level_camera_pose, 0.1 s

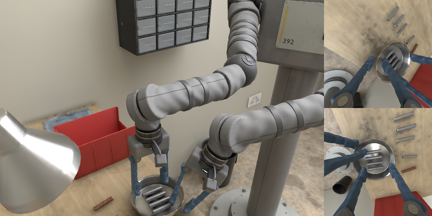R -36 568 550, 0 100 0, -88 0 -48, 70. L 48 603 511, -44 90 -4, -84 -39 37, 27. Camera 641, 0 51 86, 100 1 0
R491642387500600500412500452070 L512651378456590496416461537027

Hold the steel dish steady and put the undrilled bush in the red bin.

L512651378456590496416460537000
